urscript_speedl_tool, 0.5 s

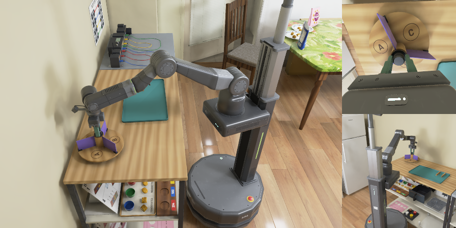R -374 966 1055, 1 100 -1, -9 1 100, 34. Base. Camera 1089, 0 63 78, 100 0 0

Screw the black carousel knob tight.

speedl(in_tool([0.000, 0.000, 0.000, 0.01, 0.00, 0.85]), a=5)
rq_move(212)
set_base([0.000, 0.000, 0.000])
